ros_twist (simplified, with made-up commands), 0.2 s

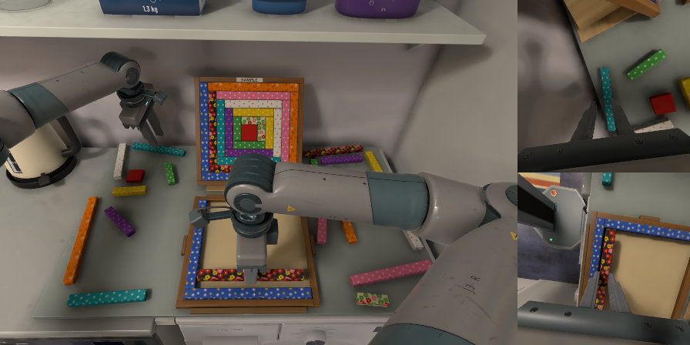R 429 -243 920, 0 0 -100, 100 1 0, 21. L 872 51 916, 26 -6 -96, -95 18 -27, 33. Base. Camera 129 -243 1492, 72 -2 -70, -1 -100 2

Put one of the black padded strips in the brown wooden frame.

right_twist: {linear: {x: 0.000, y: 0.000, z: -0.015}, angular: {x: -0.02, y: 0.00, z: 0.00}}
right_gripper: {position: 0.010}
left_twist: {linear: {x: 0.000, y: 0.000, z: 0.000}, angular: {x: 0.00, y: 0.00, z: 0.00}}
left_gripper: {position: 0.033}
cmd_vel: {linear: {x: 0.000, y: 0.000}, angular: {z: 0.00}}
